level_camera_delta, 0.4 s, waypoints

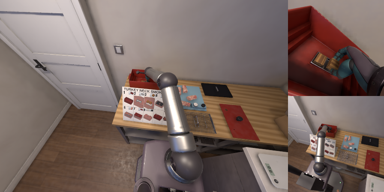R 40 727 759, 0 100 -1, 11 1 99, 33, tips 14 23 124, 24 71 125, 6 71 125, -10 43 56, -22 42 51. Base. Camera 790, 0 80 60, 100 0 0

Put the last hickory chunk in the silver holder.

R500523499500500500485t501516496i499491498m500492498r500500500l501500500 B500500500
